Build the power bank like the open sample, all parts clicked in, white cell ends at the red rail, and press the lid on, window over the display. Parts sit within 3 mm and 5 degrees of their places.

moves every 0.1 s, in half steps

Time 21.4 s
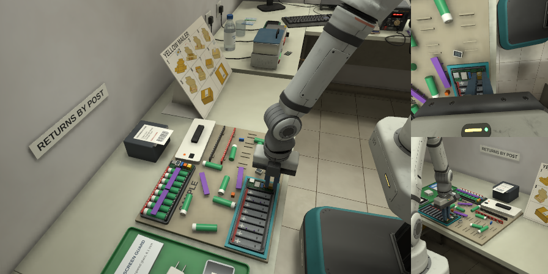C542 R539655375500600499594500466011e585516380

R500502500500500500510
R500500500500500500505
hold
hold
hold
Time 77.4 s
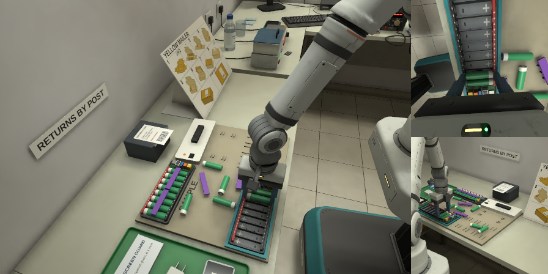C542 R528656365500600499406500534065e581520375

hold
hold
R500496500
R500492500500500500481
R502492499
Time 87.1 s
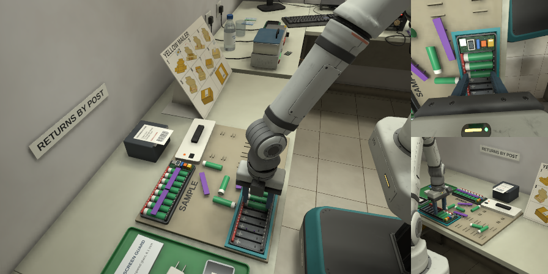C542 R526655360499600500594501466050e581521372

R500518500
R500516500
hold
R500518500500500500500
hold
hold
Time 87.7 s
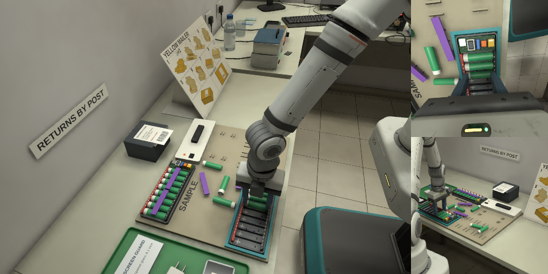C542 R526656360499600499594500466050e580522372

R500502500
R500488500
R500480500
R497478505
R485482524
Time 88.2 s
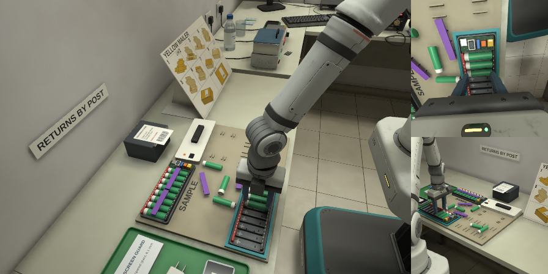C542 R526653360499600499594500466050e582520372

R469484546500502500521
R449490571500504500500
R434496588500504500500
R427500599500504500500
R427498601500504500500
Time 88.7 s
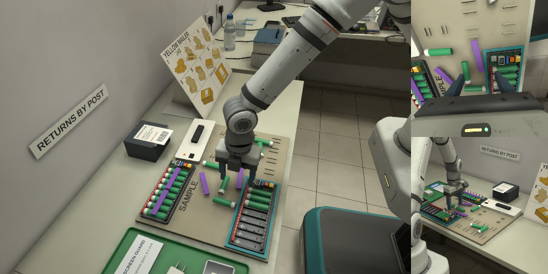C542 R513651379500600499593500464071e577524383

R434498595
R442500582502502499500
R456500560503502501500
R470500539501502502500
R486498521
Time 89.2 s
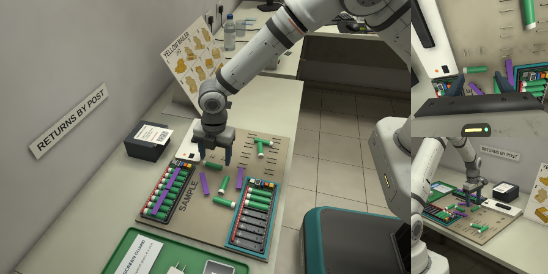C542 R499650398500600499592500462071e570531392

hold
R500500500
hold
R500500500
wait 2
R500500500500492500460
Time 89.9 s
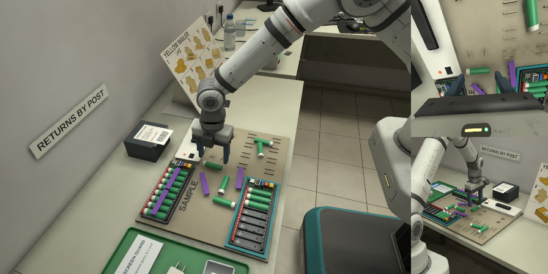C542 R499650399499600499592500462071e570531393

R500500500500480500460
R500500500500454500460
R498500501500428500460
R498500501500408500500
R496500501500398500500
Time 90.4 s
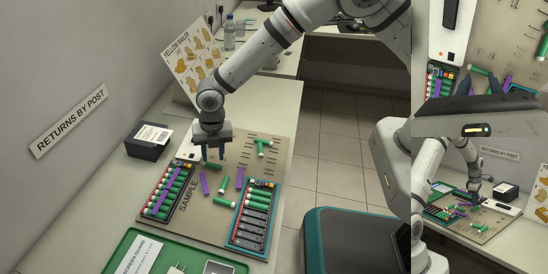C542 R498651399499600499598501518035e570532393

R496500501500396500500
R498502501500396500500
R498508501500402500500
R498516501500414500500
R498526501500436500500
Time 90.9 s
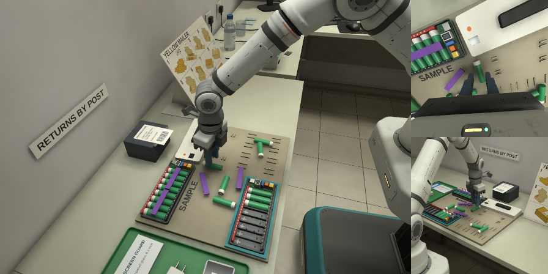C542 R497653399500600499551501586026e569533393

R500530500500458500500
R500530500500478500500
R500526500
R500518500
R500510500
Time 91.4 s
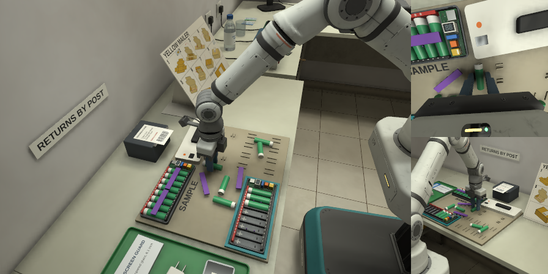C542 R497660399500600499539501592026e566537393

hold
R500500500500500500483
hold
hold
hold
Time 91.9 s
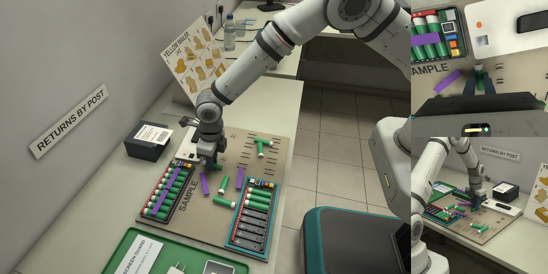C542 R497660399500600499539501592017e565537393

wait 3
R502496499
R502492499
R506490498
R510494497
R510500497
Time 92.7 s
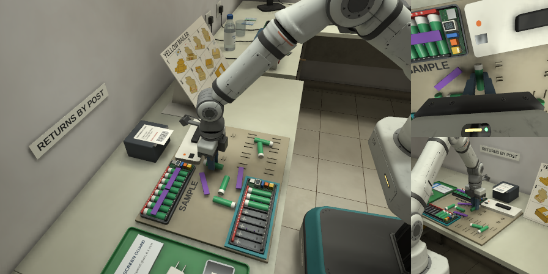C542 R498658399500600499539501592017e566536393

R508506498
R504506499
R502504499
R500502500
hold
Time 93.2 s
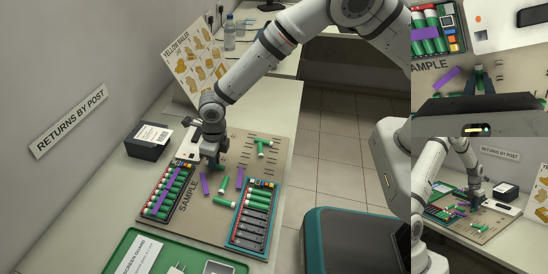C542 R499660398500600499539501592017e566536393

hold
hold
R500500500500500500510
R500500500500500500509
hold
hold
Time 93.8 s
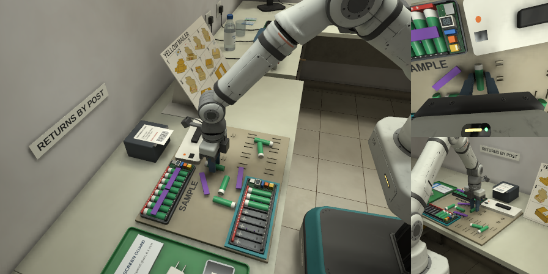C542 R499660398500600499539501592026e566536393

R502494499
R502486499
R500476500500504500500
R500466500500512500500
R500462500500532500500
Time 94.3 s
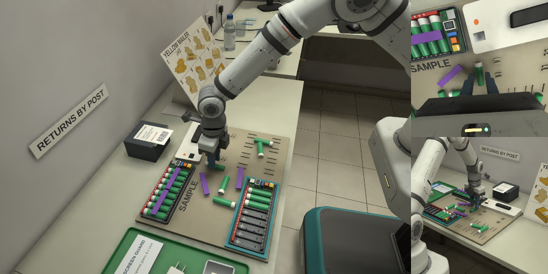C542 R499654398500600499544501590026e568534393

R500466500500560500500
R500478500500584500500
R500490500502598499500
R502498499502604499540
R500500500500606500540
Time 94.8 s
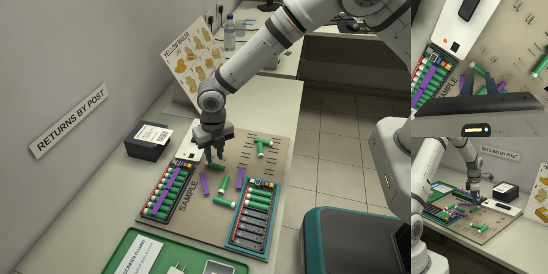C542 R499650398500600500595500530026e570531393

R500498500500600500540
R501498502500592500540
R500500500501576502537
R500500500501554502500
R500500500500530500500
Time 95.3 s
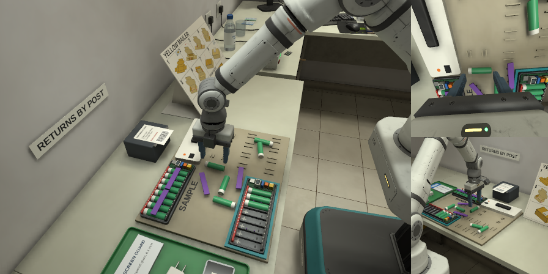C542 R499650398499600500593501465067e570531393

R500500500500514500500
hold
hold
hold
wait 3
R502508499
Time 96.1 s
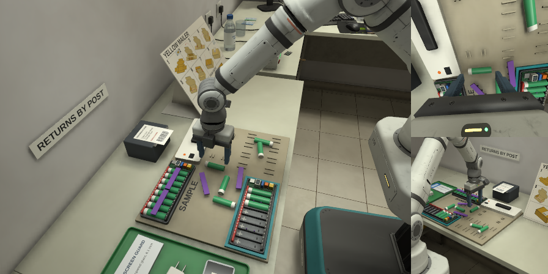C542 R499650398499600500592501461072e570531393

R502518499
R500528500
R500530500
R500522500
R500514500
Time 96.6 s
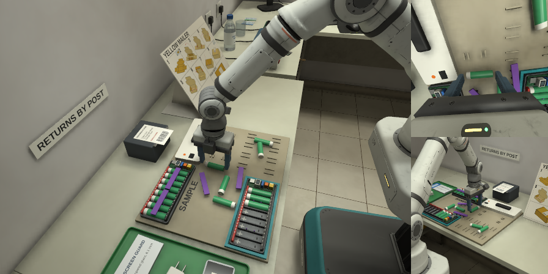C542 R499657398499600500592500461072e568534393

R500506500
R500502500500500500482
hold
hold
hold
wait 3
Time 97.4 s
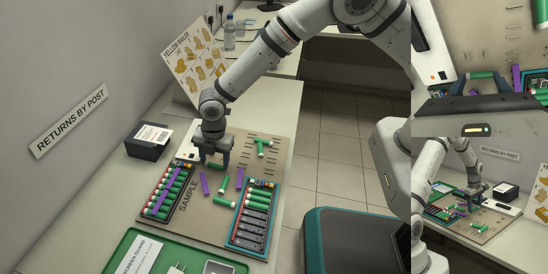C542 R499657398499600500592500461064e567535393

hold
R500498500
R500490500
R502480499
R506468492
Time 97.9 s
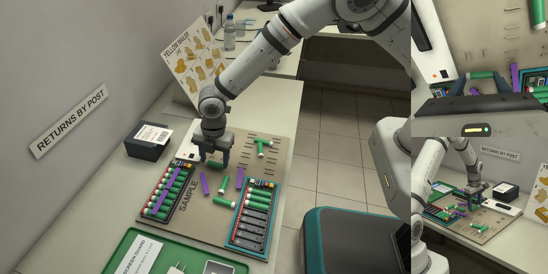C542 R499655398499600500592500461064e568534393

R511462482
R524462457501498502500
R539468433501498504500
R551480416502498506500
R555490409502496506500
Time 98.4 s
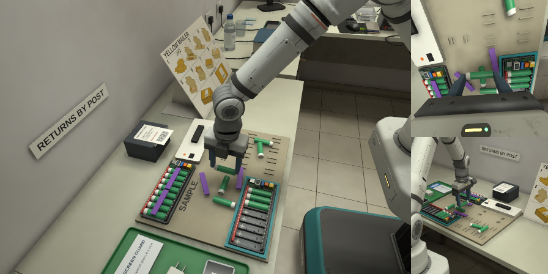C542 R508647383496600501593504463064e576524386

R555498404501496504500
R554500405501498504500
R553500409501498504500
R549498417501496504500
R539500433501496504500
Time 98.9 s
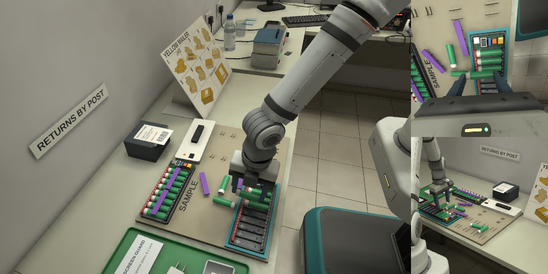C542 R521647360492600503594508466064e584518373

R528502451
R515506474
R505508490
R501512497
R502514499
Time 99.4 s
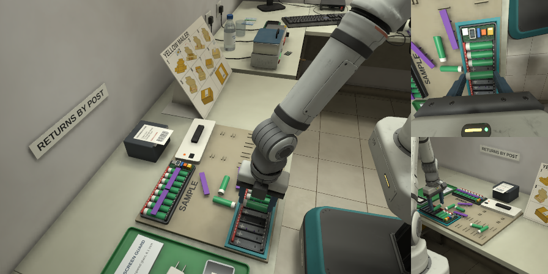C542 R524649355492600503594509466064e585518369

R500512500
R500506500
hold
hold
hold
R500504500
